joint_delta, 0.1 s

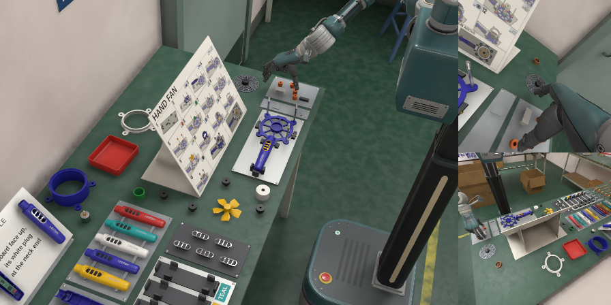R joints 76 68 -114 118 23 -48 89, 467 -232 808, -1 6 -100, 100 -7 -1, 96, tips 15 -12 123, 23 103 125, 6 106 125, -10 40 66, -22 40 59. Torso joints 710. Base. Camera 194 1232 1963, 20 -67 -72, -94 -34 5

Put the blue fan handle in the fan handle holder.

R540507496535533468484482t500516501i500489500m500488500r500500500l500500500 T501 B500500500
